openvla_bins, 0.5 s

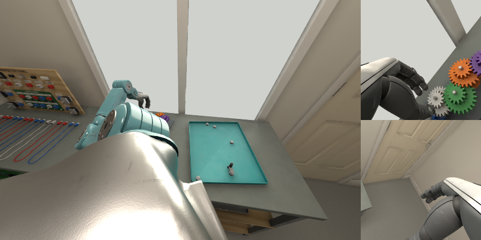R 409 95 1, 0 75 66, 95 -21 24, 96, tips 15 -12 123, 21 106 124, 4 106 125. L -228 -76 780, -1 74 67, -35 62 -70, 28, tips 15 -26 125, 24 -68 125, 7 -69 126. Base. Head 71 42. Camera 578, 0 -75 -66

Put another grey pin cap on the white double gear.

128 128 128 128 128 128 255 128 128 128 128 128 128 128 128 128 237 140 118 128 160 156 76 128 128 128 128 128 128 128 128 128 128 128 128 128 128
